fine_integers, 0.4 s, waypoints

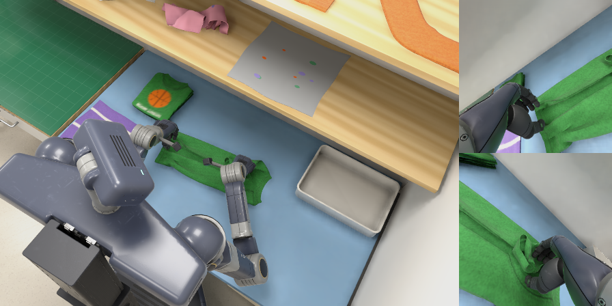R 500 -115 828, 0 0 -100, 99 12 0, 40, tips 15 19 125, 21 75 126, 4 75 125, -13 75 122, -28 77 109. L 464 155 883, 7 0 -100, -99 -12 -7, 27, tips 15 -26 124, 21 -67 125, 4 -68 125, -12 -68 122, -28 -70 110. Base. Camera -202 -395 2224, 47 22 -86, 50 -87 6
50044,-11506,82821,-20829,-23501,5,4011,1512,1945,12472,2087,7459,12557,376,7453,12508,-1258,7507,12177,-2775,7697,10878,46360,15480,88316,-23164,20470,-870,2686,1524,-2561,12441,2078,-6740,12528,359,-6754,12511,-1249,-6819,12168,-2762,-6984,10967,0,0,0

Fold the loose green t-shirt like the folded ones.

50035,-11507,82829,-20826,-23501,8,3081,1522,2485,12453,2085,6820,12556,377,6885,12505,-1258,6873,12179,-2784,7098,10880,46352,15476,88314,-23163,20470,-866,2682,1521,-2571,12441,2075,-6735,12529,362,-6758,12507,-1270,-6740,12182,-2754,-6990,10964,7,1,0
